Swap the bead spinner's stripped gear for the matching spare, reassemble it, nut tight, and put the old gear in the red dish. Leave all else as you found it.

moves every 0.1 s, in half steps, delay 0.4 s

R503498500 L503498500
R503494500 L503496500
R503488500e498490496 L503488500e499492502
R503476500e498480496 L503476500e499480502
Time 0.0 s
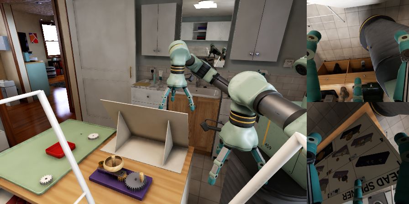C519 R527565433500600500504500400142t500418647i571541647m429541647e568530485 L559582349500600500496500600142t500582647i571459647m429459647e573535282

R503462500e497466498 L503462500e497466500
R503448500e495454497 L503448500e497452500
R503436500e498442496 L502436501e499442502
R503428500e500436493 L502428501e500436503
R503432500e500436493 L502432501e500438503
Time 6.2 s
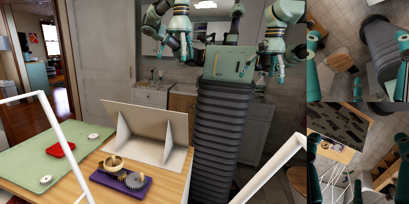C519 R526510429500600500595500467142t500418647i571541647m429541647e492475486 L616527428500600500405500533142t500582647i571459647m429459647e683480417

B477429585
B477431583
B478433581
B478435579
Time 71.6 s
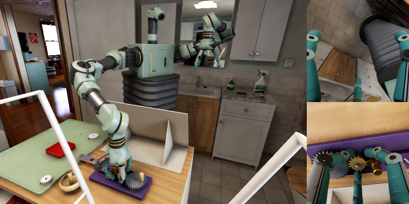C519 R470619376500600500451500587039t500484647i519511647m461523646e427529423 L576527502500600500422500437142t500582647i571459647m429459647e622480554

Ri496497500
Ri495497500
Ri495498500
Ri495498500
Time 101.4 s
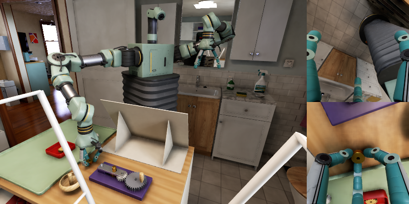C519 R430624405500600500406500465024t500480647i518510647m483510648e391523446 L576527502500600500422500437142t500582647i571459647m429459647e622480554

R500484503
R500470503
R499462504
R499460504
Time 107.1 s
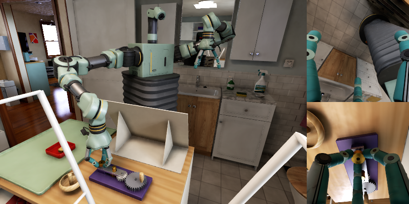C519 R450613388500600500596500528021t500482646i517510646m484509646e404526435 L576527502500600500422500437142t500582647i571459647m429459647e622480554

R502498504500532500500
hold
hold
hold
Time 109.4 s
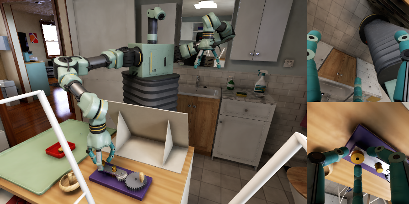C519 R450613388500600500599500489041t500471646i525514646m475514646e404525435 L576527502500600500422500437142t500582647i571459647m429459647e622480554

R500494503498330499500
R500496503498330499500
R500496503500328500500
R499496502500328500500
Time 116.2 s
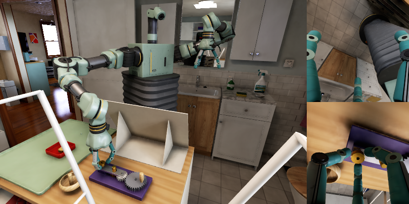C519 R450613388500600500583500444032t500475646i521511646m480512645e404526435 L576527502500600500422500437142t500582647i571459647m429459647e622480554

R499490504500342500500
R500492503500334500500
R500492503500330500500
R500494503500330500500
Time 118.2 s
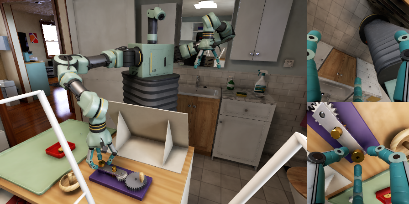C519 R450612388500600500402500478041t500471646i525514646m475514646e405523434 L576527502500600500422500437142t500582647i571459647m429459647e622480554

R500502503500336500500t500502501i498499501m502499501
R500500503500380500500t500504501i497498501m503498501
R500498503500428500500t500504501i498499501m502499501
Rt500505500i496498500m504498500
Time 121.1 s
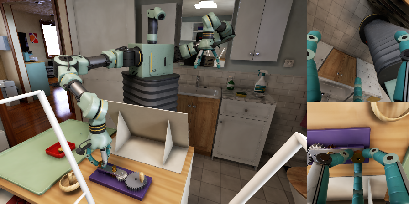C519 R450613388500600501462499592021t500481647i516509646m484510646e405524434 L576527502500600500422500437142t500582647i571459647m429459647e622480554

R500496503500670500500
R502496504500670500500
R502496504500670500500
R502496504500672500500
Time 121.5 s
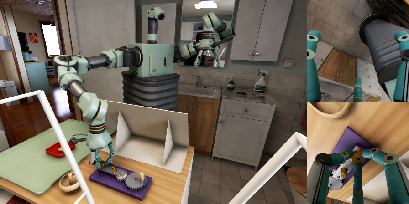C519 R450613388500600500549499587021t500481647i516509646m484509646e404524434 L576527502500600500422500437142t500582647i571459647m429459647e622480554

R500496503500672500500
R500496503500664500500e506500495
R500496503500622500500
hold
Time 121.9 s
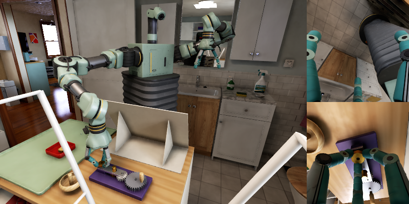C519 R450613389500600500599500517021t500481647i516509646m484509646e404525435 L576527502500600500422500437142t500582647i571459647m429459647e622480554

hold
Rt500509496i489496495m510492494
hold
hold
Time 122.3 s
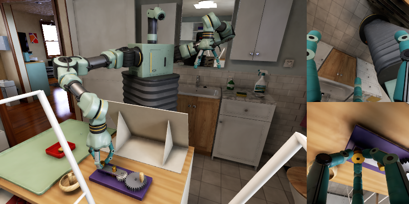C519 R450613389500600500585500448021t500481647i516509646m484509646e404525435 L576527502500600500422500437142t500582647i571459647m429459647e622480554

Rt500507497i491496496m508494496
Rt500503499i497499499m503498499
Rt500499500i501500500m500501500
Rt500498500i502501500m498501500
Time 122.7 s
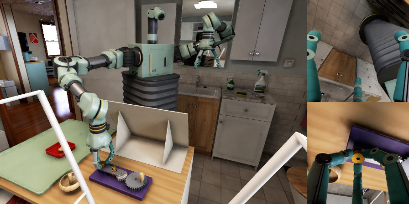C519 R450613389500600500583500444021t500481647i516510646m483509646e404525435 L576527502500600500422500437142t500582647i571459647m429459647e622480554

Rt500497500i503502500m497502500
Rt500496500i503502500m496502500
Rt500496500i504502500m496502500
hold
Ri502501500m499501500
hold
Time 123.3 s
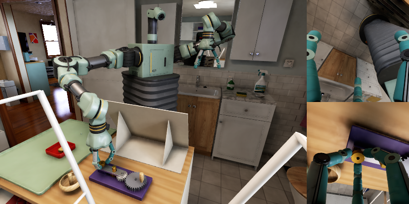C519 R450613388500600500583500444029t500477647i519511646m480511647e404525435 L576527502500600500422500437142t500582647i571459647m429459647e622480554

R500496503500492500500t500497500i503502500m497502500
R500496503500452500500
R500494503500402500500
R500492503500362500500
R500490503500342500500
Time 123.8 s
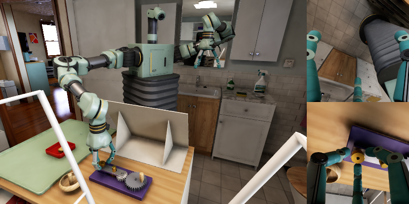C519 R450613388500600500583500444035t500474647i522513646m478513647e404525435 L576527502500600500422500437142t500582647i571459647m429459647e622480554

R500490503500334500500
R500492503500330500500
R500494503500328500500
R500496503500328500500
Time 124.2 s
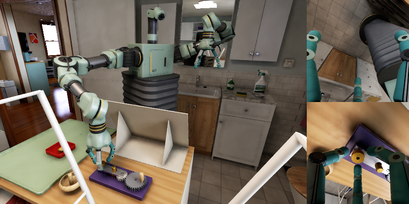C519 R450612388500600500599500489041t500471647i525514646m475514647e404525435 L576527502500600500422500437142t500582647i571459647m429459647e622480554

R500496503500330500500e506492495
R500498503500330500500
R500496503498330499500
R500496503500328500500
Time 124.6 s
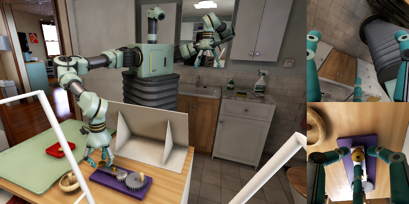C519 R450612388500600501571499570041t500471647i525514646m475514647e404525435 L576527502500600500422500437142t500582647i571459647m429459647e622480554

R499496504500328500500
R500496503500328500500
R500496503500330500500
R500496503498330499500e507492493
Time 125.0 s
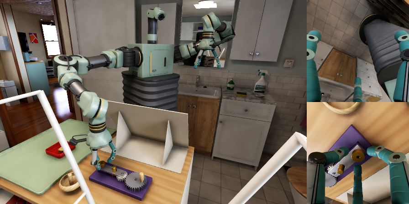C519 R450612388500600501490499599041t500471647i525514646m475514647e405524434 L576527502500600500422500437142t500582647i571459647m429459647e622480554

R500496503498330499500
R500496503498328499500
R499496504500328500500
R499496504500328500500t500503500i498499500m503499500
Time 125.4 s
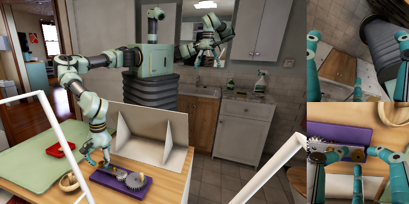C519 R450612388499600501416499554041t500471647i525514646m475514647e405524434 L576527502500600500422500437142t500582647i571459647m429459647e622480554

R499498504500330500500t500505498i496497498m505497498
R500500503500330500500t500502500i498499500m502499500
R500502503500330500500
R500502503500338500500t500503501i498499501m502499501
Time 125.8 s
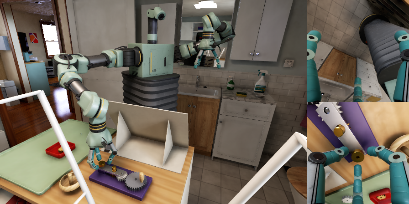C519 R450612388500600500406500467041t500472647i525514646m475514647e405522434 L576527502500600500422500437142t500582647i571459647m429459647e622480554

R500500503500378500500t500505500i497498500m504498500
Rt500506500i496498500m504497500
Rt500506500i496498500m505497500
Rt500506500i496498500
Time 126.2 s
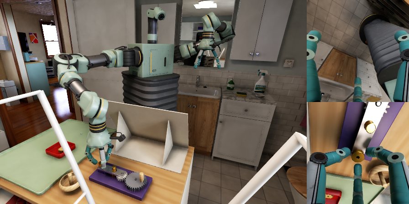C519 R450612389500600500467500406036t500474647i523513646m477513647e405522434 L576527502500600500422500437142t500582647i571459647m429459647e622480554

Rt500500499i496498500m505498500
Ri496497500m500500499
Rt500507497i496498498m505497497
Rt500513496i491495495m511494494
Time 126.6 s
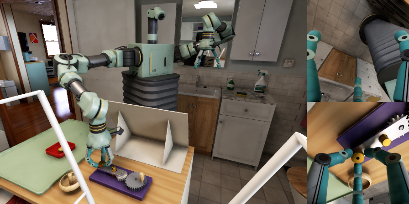C519 R450613389500600500507500400025t500480648i518511646m482510647e405522434 L576527502500600500422500437142t500582647i571459647m429459647e622480554

Rt500514495i489494494m513493494
R499496502497508500500t500513495i488493494m514492493
R499498502497548500500t500514494i487492493m516490492e507496493
R499498502498598499500t500515493i485491491m517489491
R500496500500638500500m516489491
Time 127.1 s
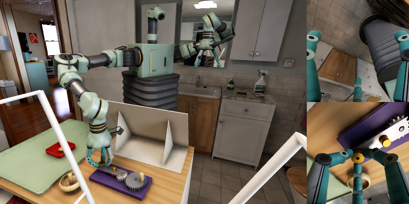C519 R450613389500600500508500400021t500482647i516509646m483510646e405522434 L576527502500600500422500437142t500582647i571459647m429459647e622480554

R500496500500660500500i484493491
R499496502500668500500
R499496502500670500500
R499496502500670500500
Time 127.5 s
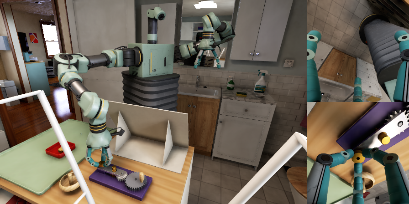C519 R450613389500600500481500402021t500482647i517508646m484510646e405522434 L576527502500600500422500437142t500582647i571459647m429459647e622480554

R499498502500670500500
R498498503499672502500
R499496504499672502500i484494492m515488491e506500495
R499496504500672500500
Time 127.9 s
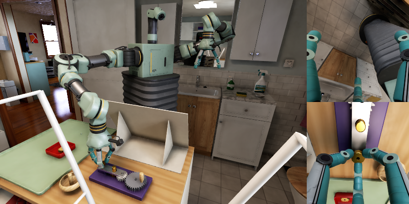C519 R450613388500600500413500452020t500482647i516508646m484510646e405523434 L576527502500600500422500437142t500582647i571459647m429459647e622480554

R499496504500672500500
R499498504500670500500
R499498504500670500500
R501496506500670500500
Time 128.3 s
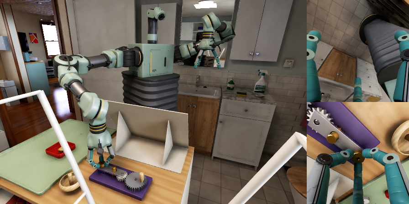C519 R450613388500600500408500538020t500482647i516509646m484510646e405524434 L576527502500600500422500437142t500582647i571459647m429459647e622480554

R501496506500672500500
R502498504502672501500
R502498504500672500500
R502496504500670500500e505502496
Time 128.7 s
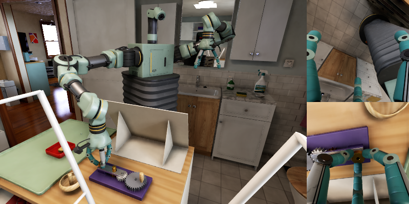C519 R450613388500600500472500596020t500482647i516509646m484510646e404524434 L576527502500600500422500437142t500582647i571459647m429459647e622480554

R502496504500670500500
R502496504501670498500
R502498504501672498500
R500498503500672500500
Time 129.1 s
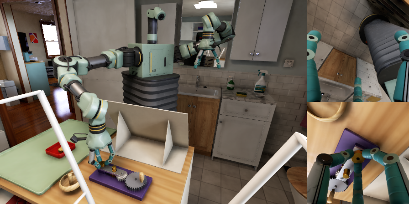C519 R450613388500600500558500581020t500482647i516509646m484509646e404525435 L576527502500600500422500437142t500582647i571459647m429459647e622480554

R502498501500664500500
R502496501500622500500
hold
hold
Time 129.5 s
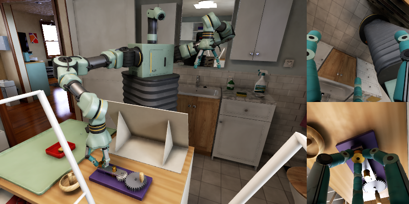C519 R450613389500600500600500505020t500482647i516509646m484509646e404526435 L576527502500600500422500437142t500582647i571459647m429459647e622480554

hold
hold
hold
Rt500511495i488495494m512490493
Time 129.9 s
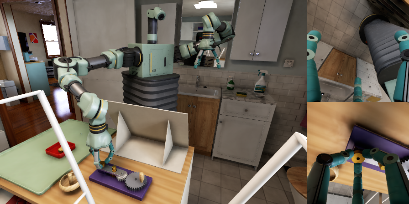C519 R450613389500600500584500446020t500482647i516509646m483509646e404526435 L576527502500600500422500437142t500582647i571459647m429459647e622480554

Rt500504498i496498498m504497498
Rt500499500i501500500m499500500
Rt500498500i502501500m498501500
Rt500497500i502502500m497502500
Rt500497500i503503500m497502500
Rt500494499i505503500m496502500
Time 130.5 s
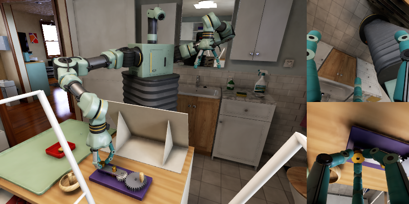C519 R450613389500600500583500444023t500481647i517509646m483510647e404526435 L576527502500600500422500437142t500582647i571459647m429459647e622480554

Ri503502500
Rt500498499m498501500
hold
R499496504500492500500t500497500i503502500m497502500
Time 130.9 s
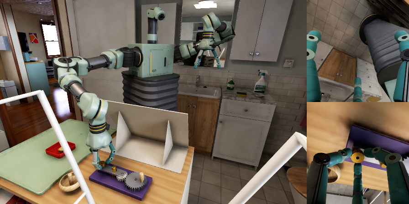C519 R450613388500600500583500444031t500476647i521512646m479512647e404526435 L576527502500600500422500437142t500582647i571459647m429459647e622480554

R500496503500452500500
R500494503500402500500e506492495
R500492503500362500500
R500490503498340499500
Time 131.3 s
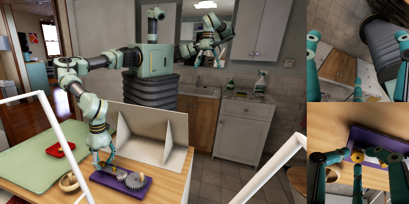C519 R450613388500600500583500445037t500473646i523513646m477513647e404526435 L576527502500600500422500437142t500582647i571459647m429459647e622480554

R500492503500334500500
R499494504500330500500
R500494503500330500500
R500496503500330500500
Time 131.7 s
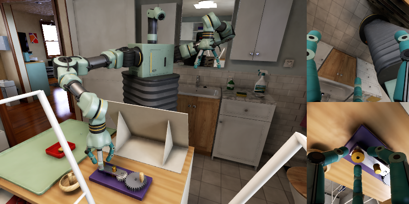C519 R450612388501600500600499500042t500471646i525515646m475514647e404525435 L576527502500600500422500437142t500582647i571459647m429459647e622480554

R500496503498330499500
R500496503498328499500e507492493
R500496503498328499500
R500496503499328502500
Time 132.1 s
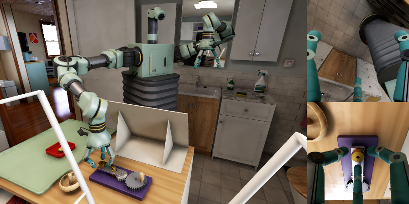C519 R450612388500600501563499578042t500471646i525515646m475514647e404525435 L576527502500600500422500437142t500582647i571459647m429459647e622480554

R500496503499330502500
R500496503500330500500
R499496504500330500500
R499496504500328500500
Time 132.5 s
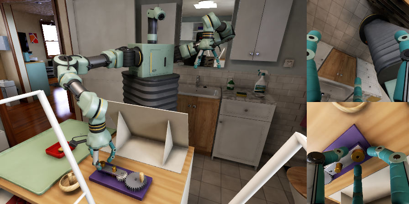C519 R450612388500600501478499598042t500471646i525515646m475514647e405524434 L576527502500600500422500437142t500582647i571459647m429459647e622480554

R500496503498328499500
R500496503498328499500e502492497
R500496503500330500500
R500496503500330500500t500503500i497498500m503499500
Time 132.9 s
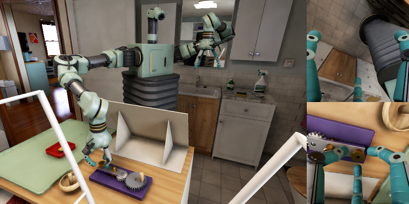C519 R450612389499600501410499544042t500471646i525515646m475514647e405523434 L576527502500600500422500437142t500582647i571459647m429459647e622480554

R500498503500330500500t500503499i497498499m505498498
R500500503500330500500t500502500i498499500m502499500
R500500503500330500500t500503499i496498499m504497499
R500502503500336500500t500507498i492495497m508495497
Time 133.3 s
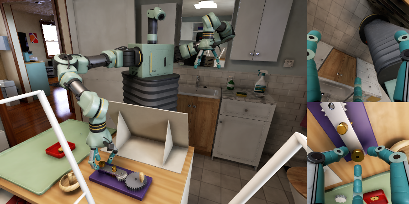C519 R450612388500600500410500457041t500471646i525514646m475514647e405523434 L576527502500600500422500437142t500582647i571459647m429459647e622480554

R500500503500378500500t500503501i497498501m503498501
Rt500502502i499499502m501499502
R499498504500468500500t500501502i499500502m496502502
Rt500505500i497498500
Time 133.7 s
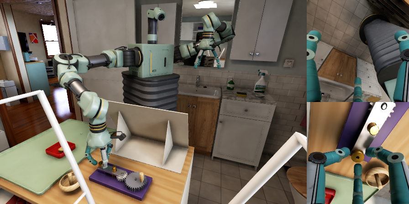C519 R450612388500600500477500403030t500476645i520511645m481511645e405522434 L576527502500600500422500437142t500582647i571459647m429459647e622480554

Rt500506500i496497500
Rt500503500i499500500
Rt500504498i495497498m507496498
Rt500507496i490494494m511494495
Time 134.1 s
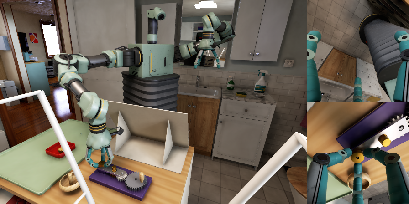C519 R450613388500600500508500400027t500479647i518510647m480512647e405522434 L576527502500600500422500437142t500582647i571459647m429459647e622480554

Rt500509495i487492493m513493494
R499496502500508500500m510495496
R499496502500550500500t500509495i487493493m511494495e505494496
R499496502500600500500t500511495i485492492m512493494
R500496503499640502500t500512495i483491491m513492494
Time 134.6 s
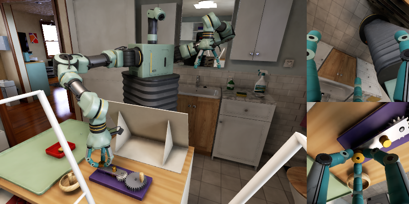C519 R450613389500600500509500400022t500482646i517510646m483510646e405523434 L576527502500600500422500437142t500582647i571459647m429459647e622480554

R500496503499660502500i483492491
R500496503500668500500
R498496503500670500500m513492493
R498496503500670500500
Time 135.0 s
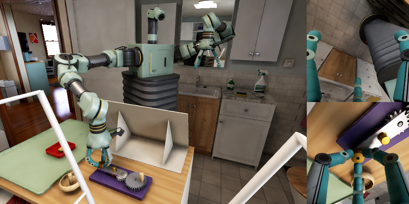C519 R450613389500600500481500402021t500482646i517509646m484510645e405522434 L576527502500600500422500437142t500582647i571459647m429459647e622480554

R499496504500670500500
R499496504500672500500e506500495
R499496504500672500500
R499496504500672500500
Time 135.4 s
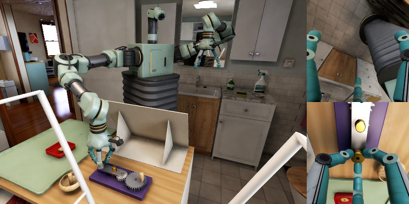C519 R450613388500600500412500452021t500482646i516509646m483510646e405523434 L576527502500600500422500437142t500582647i571459647m429459647e622480554

R499496504500670500500
R499496504500670500500
R502496504500670500500
R502496504500672500500
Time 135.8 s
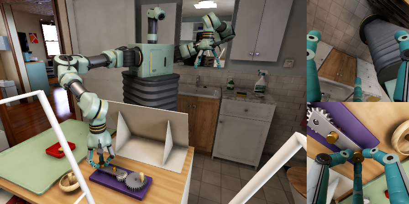C519 R450613388500600501408500538021t500482646i516509646m483509646e405523434 L576527502500600500422500437142t500582647i571459647m429459647e622480554

R502496504500672500500
R502496504500672500500
R502496504500670500500
R500496503500670500500e506500495
